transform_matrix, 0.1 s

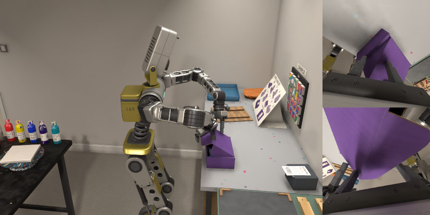R 352 -36 134, 2 59 -81, -81 -46 -35, 108. L 431 52 120, -2 -36 -93, 53 -80 29, 56. Base. Camera 243 -1531 961, -9 91 -40, 100 8 -3
right matrix: 0.581 -0.814 0.017 0.352 -0.665 -0.463 0.586 -0.036 -0.468 -0.352 -0.810 0.134; gripper: 0.108
left matrix: 0.849 0.529 -0.016 0.431 0.489 -0.796 -0.356 0.052 -0.201 0.294 -0.934 0.120; gripper: 0.056
base: 0.000 0.000 0.000

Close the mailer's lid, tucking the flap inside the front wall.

right matrix: 0.583 -0.813 0.020 0.357 -0.665 -0.462 0.587 -0.034 -0.468 -0.355 -0.809 0.130
left matrix: 0.855 0.518 -0.018 0.451 0.478 -0.802 -0.359 0.082 -0.201 0.298 -0.933 0.134
